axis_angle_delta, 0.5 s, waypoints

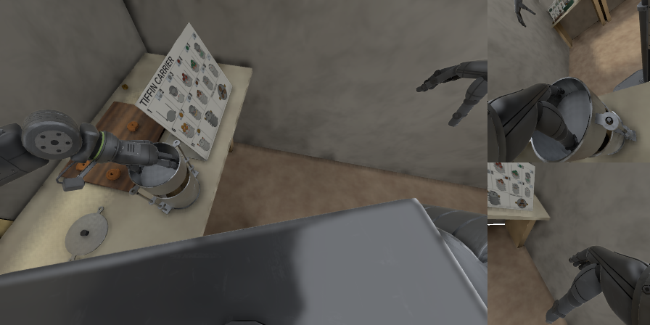R 323 -466 336, 0 0 -100, 100 0 0, 81, tips 13 -11 103, 18 89 104, 3 90 105, -11 90 102, -24 88 86. L 345 184 189, 1 5 -100, -8 100 5, 81, tips 1 1 104, 18 -104 97, 3 -106 102, -8 -33 55, -18 -33 50. Base. Camera 114 -12 617, 45 -8 -89, -17 -98 0

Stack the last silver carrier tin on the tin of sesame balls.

right position: 0.0 0.0 0.0
left position: 0.0 0.0 -1.9; rotation: -0.25 -0.97 -0.02 0.1; thumb: 0.0 2.6 -1.2; index: 0.4 -1.1 -0.9; middle: -0.2 -1.3 -0.8; ring: 0.0 0.0 0.0; little: 0.0 0.0 0.0
base: 0.0 0.0 0.0
